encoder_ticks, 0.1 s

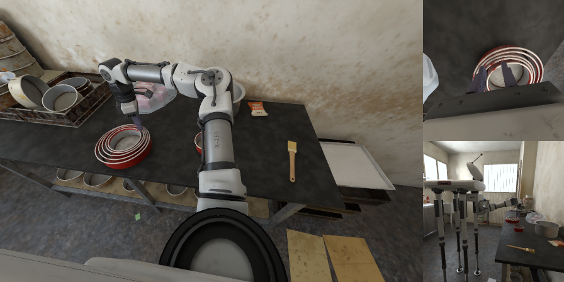R joints -2 107 -99 78 111 -88 138, 674 388 877, -6 -3 -100, -86 -50 7, 34. Torso joints 539. Base. Head 8 50. Camera 246 11 1326, 64 9 -77, 14 -99 0
2021,3263,925,2939,3316,1049,3624,34,539,0,0,2048,2139,2616

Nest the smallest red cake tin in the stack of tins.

2122,3275,947,3041,3310,1053,3524,34,539,0,0,2048,2138,2616
